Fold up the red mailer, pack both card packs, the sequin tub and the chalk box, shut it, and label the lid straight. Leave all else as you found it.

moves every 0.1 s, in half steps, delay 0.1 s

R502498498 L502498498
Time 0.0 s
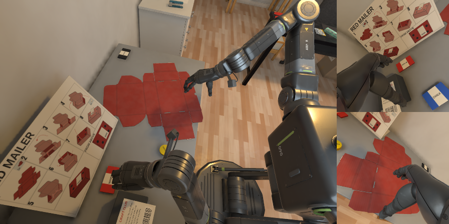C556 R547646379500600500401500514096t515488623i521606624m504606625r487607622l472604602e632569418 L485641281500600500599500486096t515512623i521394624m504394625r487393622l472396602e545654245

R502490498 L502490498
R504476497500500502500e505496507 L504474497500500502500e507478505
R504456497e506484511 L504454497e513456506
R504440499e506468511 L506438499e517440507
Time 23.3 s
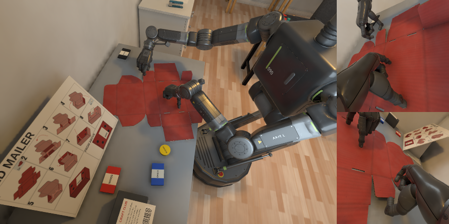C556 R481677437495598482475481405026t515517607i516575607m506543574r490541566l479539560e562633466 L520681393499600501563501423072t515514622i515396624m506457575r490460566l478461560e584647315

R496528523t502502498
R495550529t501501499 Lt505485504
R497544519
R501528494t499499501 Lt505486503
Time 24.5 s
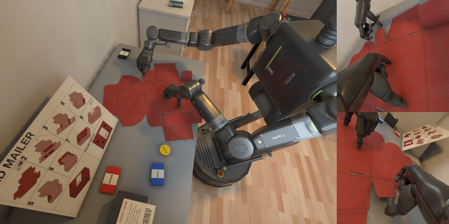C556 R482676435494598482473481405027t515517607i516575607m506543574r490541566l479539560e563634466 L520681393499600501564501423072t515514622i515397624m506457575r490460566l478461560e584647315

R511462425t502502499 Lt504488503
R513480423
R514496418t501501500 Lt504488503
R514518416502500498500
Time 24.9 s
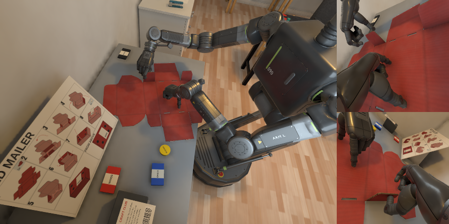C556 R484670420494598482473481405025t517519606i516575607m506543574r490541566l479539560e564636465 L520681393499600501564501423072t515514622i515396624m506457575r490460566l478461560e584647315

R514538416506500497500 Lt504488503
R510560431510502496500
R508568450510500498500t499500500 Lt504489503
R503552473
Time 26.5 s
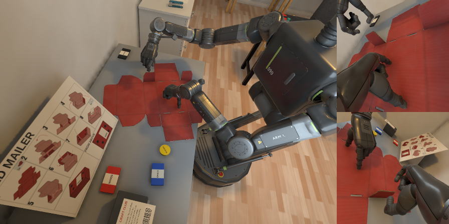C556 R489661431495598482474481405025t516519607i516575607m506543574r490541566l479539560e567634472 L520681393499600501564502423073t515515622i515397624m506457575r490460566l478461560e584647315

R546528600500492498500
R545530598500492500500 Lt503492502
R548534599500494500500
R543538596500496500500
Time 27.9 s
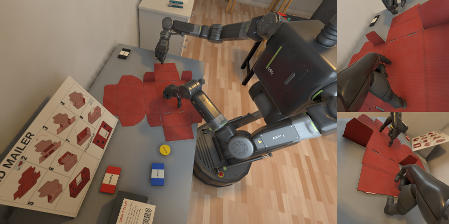C556 R506679467497598481481481404025t516519607i516575607m506543574r490541566l479539560e583634486 L520681393499600501564501423072t515514622i515397624m506457575r490460566l478461560e584647315

R498498498
hold
R498500498
hold
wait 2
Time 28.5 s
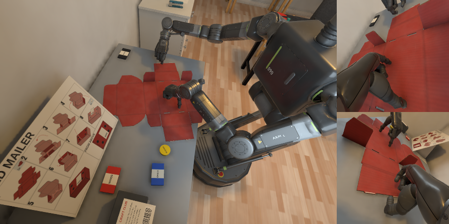C556 R506680467497598481481481404025t516519607i516575607m506543574r490541566l479539560e583634486 L520681393499600501564501423072t515514622i515397624m506457575r490460566l478461560e584647315

hold
hold
R500498498
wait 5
R499508496
R501518494
R501526492
R501524492
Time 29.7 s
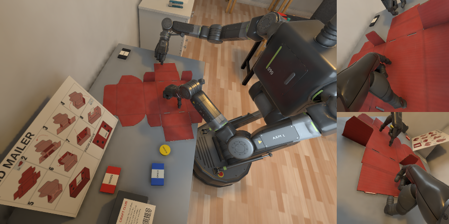C556 R506681466497598481481481404025t516519607i516575607m506543574r490541566l479539560e583635485 L520681393499600501564501423072t515514622i515397624m506457575r490460566l478461560e584647315

R500514490
R502506489
R502502487
R502502486
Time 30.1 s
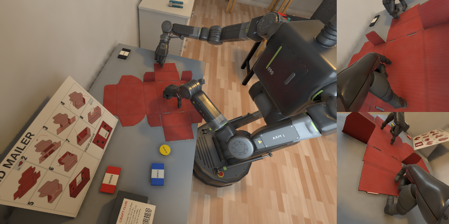C556 R506684465496598482481481404025t516519606i516575607m506543574r490541566l479539560e583636485 L520681393499600501564501423072t515514622i515396624m506457575r490460566l478461560e584647315

R502494487
R501484492
R501472492498500500500
R500462488
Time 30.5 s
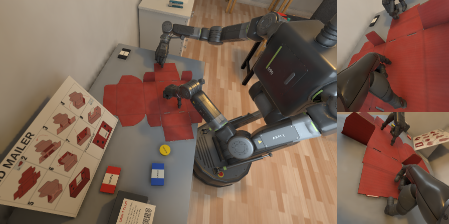C556 R506683464497598482481482404026t515518607i516575607m506543574r490541566l479539560e584636485 L520681393499600501564501423072t515514622i515397624m506457575r490460566l478461560e584647315

R503454481t502501499
R503450473
R506452464t502502498 Li502512503
R506460462
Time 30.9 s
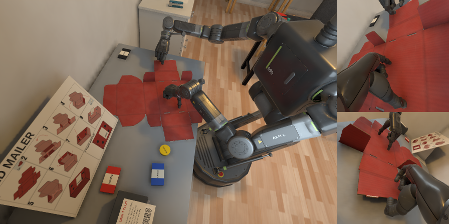C556 R507675462496598482481481404027t515517607i516575607m506543574r490541566l479539560e585635487 L520681393499600501564501423072t515514622i515397624m506457575r490460566l478461560e584647315

R502492487t502503498
R497524517t503502499
R495546539
R493550540 Li501512503
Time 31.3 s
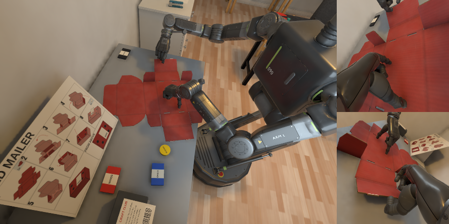C556 R507672460496598482481481404025t516519606i516575607m506543574r490541566l479539560e585634487 L520681393499600501564501423072t515514622i516397624m506457575r490460566l478461560e584647315

R495554531t499500500
R496552515t498499501
R501536492
R502514475
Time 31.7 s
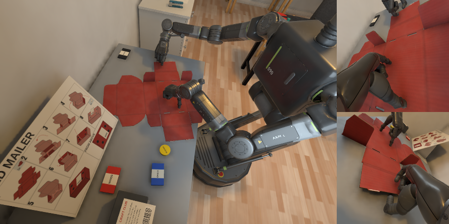C556 R506683466497598481481480404024t517519606i516575607m506543574r490541566l479539560e583636485 L520681393499600501564501423072t515514622i516397624m506457575r490460566l478461560e584647315

R504504475
R503498483t500502500i500497500
R504480487502498500500i500498500r500500499
R505460485504496499500t501506499i501494498m500500498r500500497l500500498
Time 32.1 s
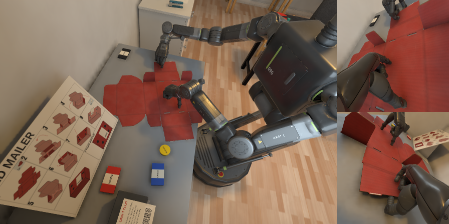C556 R506684463496598482481481404024t516519606i516574607m506543574r490541566l479539560e584637484 L520681393499600500564501423072t515514622i515397624m506457575r490460566l478461560e584647315

R507448481506494499500t502511497i502490496m500500497l500500497e503482518
R509452472508492499500t502512497i502490496m500500497r500500497l501500497
R509462468510490498500t501511497i501491497m500500497r500500497l501501497
R508472466510488498500t500506499i500496500m500500497r500500497
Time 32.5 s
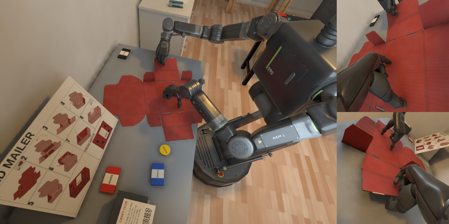C556 R508675459497599486486486402008t517530604i518563603m506543571r490541563l479539557e585634487 L520681393499600501564501423072t515514622i515397624m506457575r490460566l478461560e584647315

R507482470512488498500t500504499m500500497r500500497l500500498
R506488477514486498500t501501500i500500501m500500497r500500497l500500498
R505490483t501503499i500499500m500500497l500500498
R504488487t501502499i500501500m500500497r500501497l500501498 Li500512503
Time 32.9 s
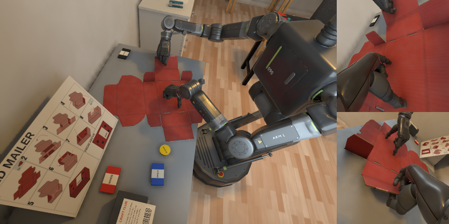C556 R509672455499600493493493401004t517532604i519560604m506543567r490541559l479540554e583633487 L520681393499600501564501423072t515514622i515397624m506457575r490460566l478461560e584647315

R502488489t501503498i500499499m500500497l500501498
R503490491500500500500t501504497i500498499m500501498
R503492493t501508497i501491498r499501498l500501499
R503492493t502513495i502489498m500502499l500501499
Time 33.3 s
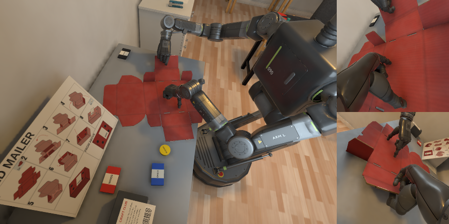C556 R510670454499600495495495400002t517534604i519559603m506544564r490542557l479541552e583632487 L520681393499600501563501423072t515514622i515397625m506457575r490460566l478461560e584647315

R504490489502498500500t502514495i501491498m500501499
R504486485504498499500t503515494i501493498
R504478477506500499500t503516493i501492497 Li501511502
R505470469510502498500t503516492
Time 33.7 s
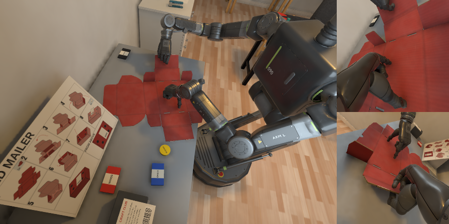C556 R510668452499600496496496400000t516535605i520553604m506545562r490543556l478542551e582632487 L520681393499600501563501423072t515514622i515397625m506457575r490460566l478461560e584647315

R506458454516504499500t503517491i501492496
R509450444522502498500t504517490
R510452431524502498500i500494497
R509458425524502498500
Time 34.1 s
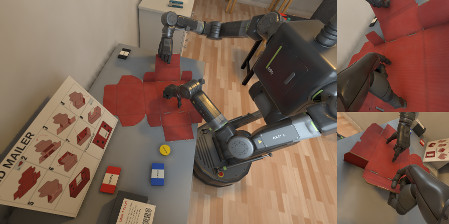C556 R511661446500600506495506400000t516535606i520551604m506545562r489543556l478542551e580630487 L520681393499600501564501423072t515514622i515397624m506457575r490460566l478461560e584647315

R509466423524502500500 Li501512503
R510474427522502500500
R506482450514502500500t504518487
R501486482i501495497
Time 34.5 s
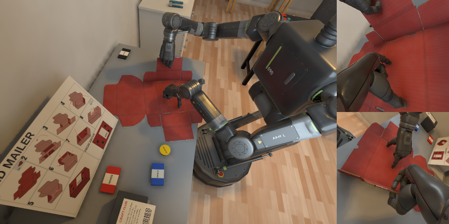C556 R514655433501597523495523403000t516535608i520550604m506545562r490544556l478542551e572629481 L520681393499600501563502423071t516513622i515397624m506457575r490460566l478461560e584647315

R494490525488502500500
R490496557476502500500
R487508577466502502500t505519486
R487520579464502500500i501496498
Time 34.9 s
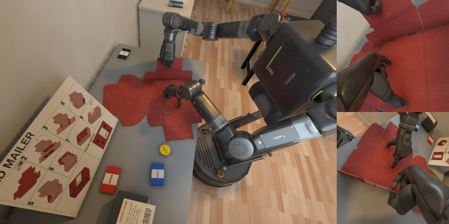C556 R513655435501598520495520402000t516535608i520550604m506545562r489544556l478542551e573629483 L520681393498600502564503423071t516513622i515397624m506457575r490460566l478461560e584647315

R488526571464502500500 Li502511503
R490528561466502502500
R494518538478502502500
hold
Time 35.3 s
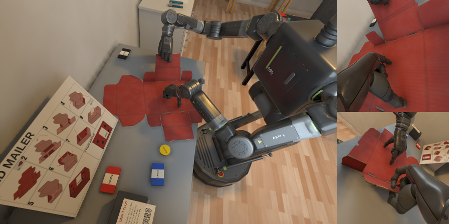C556 R511660447500600495495495400000t517537608i522552603m506545562r489543556l478542550e581630488 L520681393499600501564501423071t516513622i516397625m506457575r490460566l478461560e584647315

hold
hold
Li500512502
hold
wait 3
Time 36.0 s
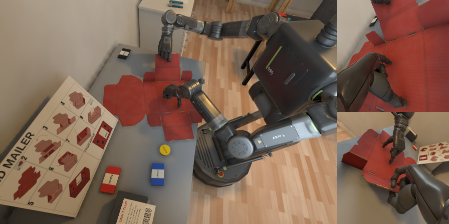C556 R511662449499600491494491401000t517537608i523552603m506545562r489543556l478542550e582631488 L520681393499600501564501423071t516513622i515397624m506457575r490460566l478461560e584647315

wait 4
Rt504517485i498494499
R500500502t504516487
Rt504514491i498495502
R498500500500500500500t504505503i497506514m500500502r500500501
R500498500t502485515i495531522m500499506r500500503l500499501
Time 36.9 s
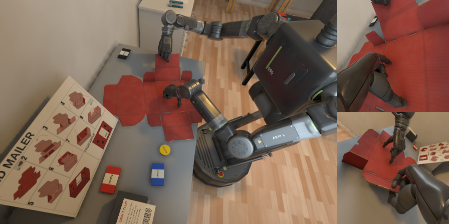C556 R511662450499600491494491401000t517537609i520553605m506545562r489543556l478542550e582631488 L520681394499600500564501423071t516513622i515397624m506457575r490460566l478461560e584647315

Rt498462515i496547516m500499509r500499503l501498505
Rt498454510i498542504m500500506r500498508l501498507
Rt499470502m500500506r500499505l501499507
Rt498486498i500508498
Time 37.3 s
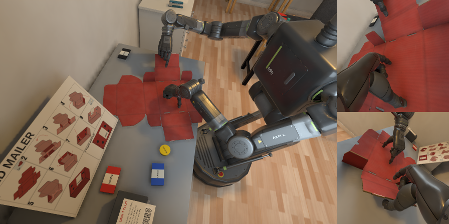C556 R511662450499600491494491401052t517504626i515598626m506544570r490542560l479540555e582631488 L520681394499600500564501423071t516513622i515397624m506457575r490460566l478461560e584647315

Rt498494498r500500502
hold
hold
Rr500499501
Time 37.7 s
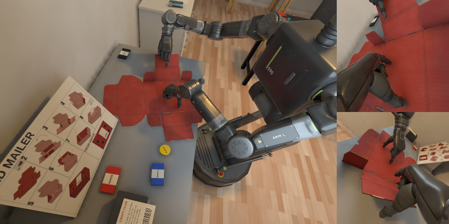C556 R511662450499600491494491401070t515489623i515604624m506544574r490541564l479539559e582631488 L520681394499600500564501423071t516513622i515397624m506457575r490460566l478461560e584647315

hold
Rr500499501
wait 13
R500454500502502500500 L505512493
R501414496502504500500 L505498493t501487504i501514504
R512406465502510500500 L505480493t500484503i500515502
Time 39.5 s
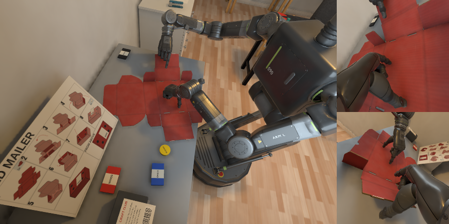C556 R511660450499600491494491401071t515488623i515604624m506544574r490540566l479539559e582630488 L520681393499600500564501423070t516512622i515397624m506457575r490460566l478461560e584647315

R526438428504512497500 L510466490500502500500t499483497i500514496
R537472398504516497500 L535468468504510501500t498490493
R540492390504518499500 L565482442507520505500t499492487i500505488
R543504383504518499500 L579496427511528506500t500491486i501509485
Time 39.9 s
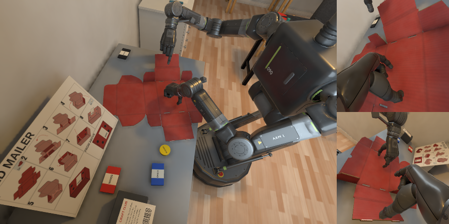C556 R515647437500600494485494401071t515488623i515604624m506544574r490540566l479539559e582630489 L524676390499600501561502421042t516492620i515414621m506457575r490460566l478461560e587648307

R541506383506518499500 L575498430513536506500t500492492i500507493
R539512386504518499500 L568498435515538505500t500491496i500507498m500500498r500500499l501500499
R536524394504518499500 L566500438515538505500t500500497i500500497m500499500r500499500l501500500
R530556418504518499500 L574502434513536506500t501499497i501501496
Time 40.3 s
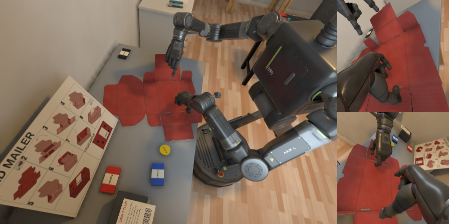C556 R522649415500600498473498404071t515488623i515604624m506544574r490540566l479539559e579635483 L537676377496599511541512410026t516481609i516424612m506457574r490460565l479461559e597651290

R519584448504514499500 L576504432511532506500m500500501r500500501
R510608476502510500500 L565514442509522503500
R505608491 L547522457i500501500
R502594498e539534491 L526518477
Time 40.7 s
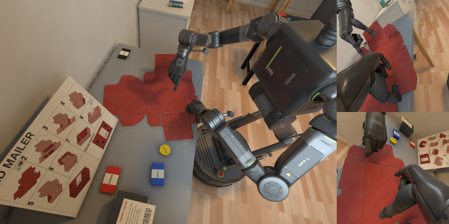C556 R526663405500600500465500406071t515488623i515604624m506544574r490540566l479539559e583641480 L549677366495598518524519405026t517482606i517424608m506456575r490460566l479461560e606650279

R500572502
R500540500 L502500498
hold
hold
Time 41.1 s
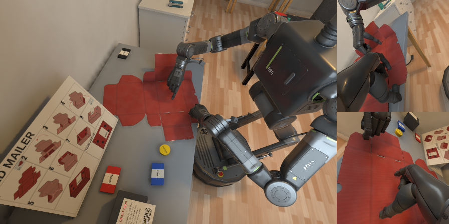C556 R526678405500600500465500406071t515488623i515604624m506544574r490540566l479539559e588646478 L553679364495598519523519405026t517482606i516425608m506457575r490460566l479461560e610650276

R502498500500502500500
hold
hold
hold
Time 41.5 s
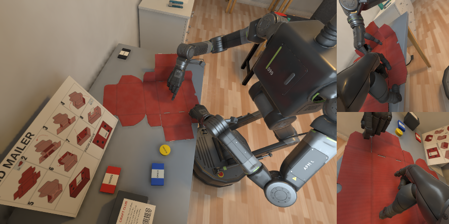C556 R526678405500600500464500407071t515488623i515604624m506544574r490540566l479539559e589646478 L553680364496598518523519405026t517482606i516425608m506457575r490460566l479461560e610650276

hold
hold
L500500500
R502498500
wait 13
R500506500 L500518500
R500516500 L500534500
R502528500 L501532504
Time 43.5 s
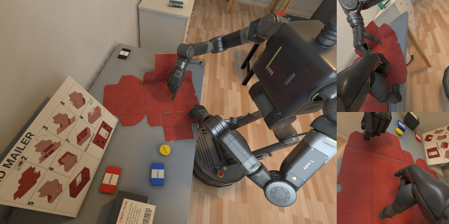C556 R526679405500600500464500407071t515488623i515604624m506544574r490540566l479539559e589646478 L552682364496598518523519405026t517482606i516425608m506457575r490460566l479461560e610650276

R502532498 L499512508
R502524498 L500504510t501500501
L500502512
Ri501503499 L497496509
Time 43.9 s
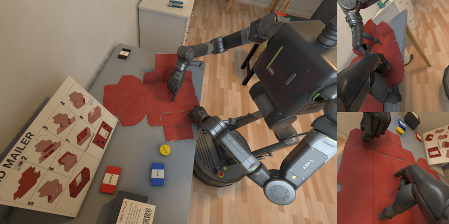C556 R526681405499600499464499407073t514486622i514604624m506544574r490540566l479539559e590647478 L553684365495598518523519405026t516481606i516425608m506457575r490460566l479461560e610651278

Rt501503501 L497488507t500500501
L497476509
Rt501504502i501504499 L498464511t500499499
Ri502505499 L496458515
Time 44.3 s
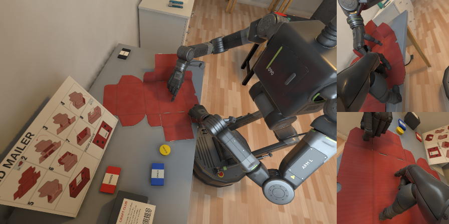C556 R526681405499600499464499407073t514486622i515604624m506544574r490540566l479539559e590647478 L552681366495598518523519405027t516483608i516425608m506457575r490460566l479461560e609651278

Rt502505501 L497462517t500498498
Rt502505501 L500494498t500497498
R502522502t502506501i502505498 L502530475
Rt501507502 L503550469
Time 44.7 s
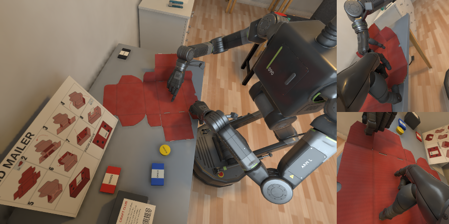C556 R526681405499600500464499407073t515486622i515605624m506544574r490540566l479539559e590647478 L552678366495598518523519405026t516482606i516425608m506457575r490460566l479461560e607650278

Rt501507502 L501544482
L497526507t500501501
Ri501505498 L494508523
Rt501506501 L494498523t500501501
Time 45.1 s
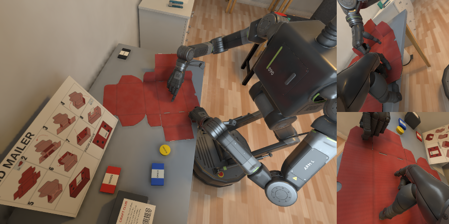C556 R526681405499600500464500407072t515487622i516605624m506544574r490540566l479539559e590647478 L553684364495598519523519405025t518481606i516425608m506457575r490460566l479461560e611651276

Ri501505498 L495490515t498501501
L493472516
L492454524t498499500
L492442536t498498499
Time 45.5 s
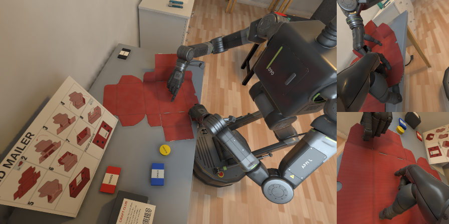C556 R526681406499600500464500407072t515487622i515606624m506544574r490540566l479539559e590647478 L552681367496598518523519405027t516483607i516425608m506457575r490460566l479461560e609651278

L491442544
L490452557
L485464568
Ri500504498 L485482576
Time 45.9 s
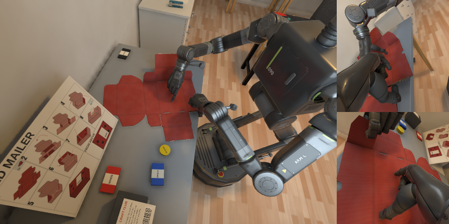C556 R526681406499600500464500407072t515487622i516606624m506544574r490540566l479539559e590647478 L551671377495598518523519405026t515482607i516425608m506457575r490460566l479461560e602650284

L484500582t501499500
L486524582496500499500
L485542578492500499500
L488560561489500498500
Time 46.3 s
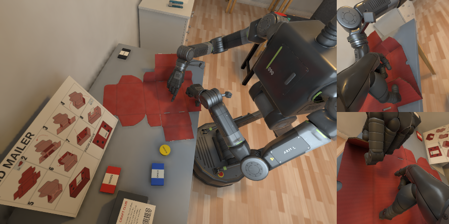C556 R526681406500600500464500407072t515487622i515606624m506544574r490540566l479539559e590647478 L548674394496599516523516404025t516481607i516425608m506457575r490460566l479461560e593652300

Ri501504498 L491566544492500499500
L494550523496500499500t501500500
L497516505
Ri500503498 L499476484504498501500t501500500
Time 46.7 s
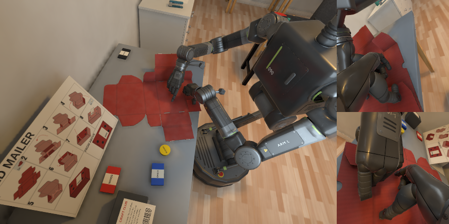C556 R526681406499600500464500407072t515487622i515606624m506544574r490540566l479539559e589647478 L547682400497599512523512403025t516481606i516425608m506457575r490460566l479461560e592653307

L503444469509500503500
L504424455511500502500
L507426448508500501500t500501501
Rt500506502i501504498 L506432452506500499500
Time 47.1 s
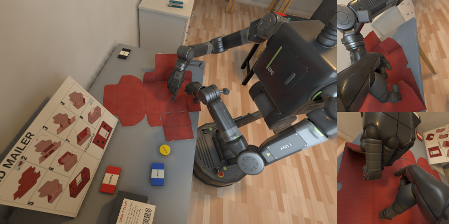C556 R526681406500600500464500407072t515487622i515605624m506544574r490540566l479539559e589647478 L548672394495599516523517404025t517481606i516425608m506457575r490460566l479461560e592652301

Ri501505498 L498434456504500499500
Ri501505497 L474454444502496500500
Ri501506497 L447478428500492500500
Ri501506497 L420502423500488500500
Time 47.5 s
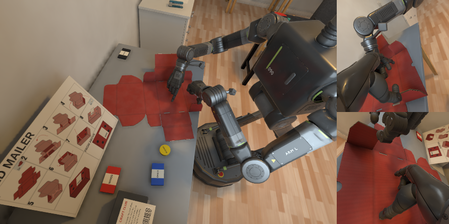C556 R526681405499600500464500407072t515487622i515605624m506544574r490540566l479539559e590647478 L545661382494598518526519405025t517481607i516425608m506457575r490460566l479461560e592647291

Rt500506501i501507497 L409514431500484500500
L402522438500478498500
Rt500505501 L401524442500476500500
Ri501507497 L399524444500476500500
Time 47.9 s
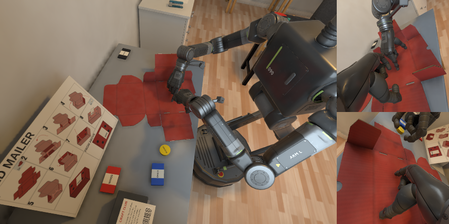C556 R526681406500600500464500407072t515488622i515606623m506544574r490540566l479539559e590647478 L529663371493598517536519409025t517481607i516425608m506457575r490460566l479461560e591645288

L401524444500476500500
L399524442500476500500
L403526444500480502500
L406534449500486502500
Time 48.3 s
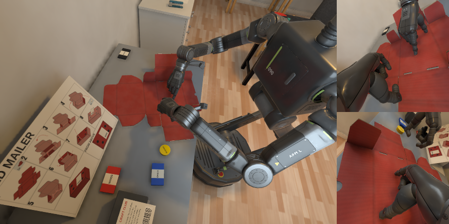C556 R526681406500600501464500407072t515488622i515607623m506544574r490540566l479539559e590647478 L510668361491598517550519415025t517481607i516425608m506457575r490460566l479461560e587642289

L415540456500490502500
Ri500507497 L438550470
Ri500507496 L463550486
L483536497
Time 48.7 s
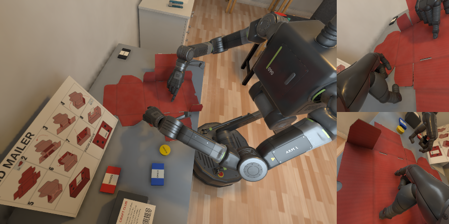C556 R526681406500600501464500407073t515488622i515608623m506544574r490540566l479539559e590647478 L496676353490598516554519418025t517481607i516425608m506457575r490460566l479461560e582639294

L494516499
Ri501504498
Ri501503498 L500500500
hold
hold
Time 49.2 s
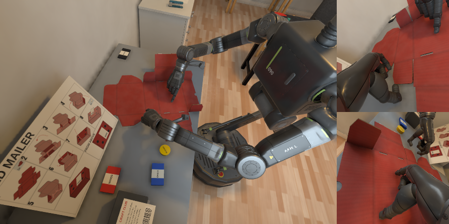C556 R526681405500600501464501407074t515487622i515609622m506544574r490540566l479539559e589647478 L494679353489598516554520418025t517481607i516425608m506457575r490460566l479461560e582640296

Ri500503498
Ri500503498 L498500500
Rt499505501i500503498
Ri500502499
hold
L498500498
hold
Ri501502499
L498500500
hold
Ri501502499
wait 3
Ri501502499
L500502500
L500510500
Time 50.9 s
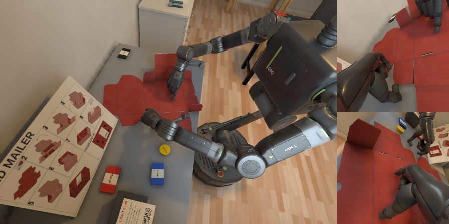C556 R526681405500600501464500407074t515487622i515608623m506544574r490540566l479539559e589647478 L494679353489598516554520418025t517481607i516425608m506457575r490460566l479461560e581639296

L498520500
Ri501501499 L498526502
Rt499506501 L498526502
L499516504
